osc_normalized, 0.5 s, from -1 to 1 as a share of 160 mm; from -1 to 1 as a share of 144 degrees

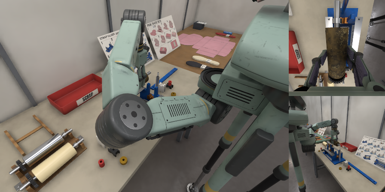R 546 37 1002, 2 0 -100, -100 1 -2, 55. Base. Camera 195 463 1385, 44 -62 -65, -81 -59 3

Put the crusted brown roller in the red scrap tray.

[0.660, 0.160, -0.115, 0.000, -0.022, -0.001, 0.25, 0.000, 0.000, 0.000]
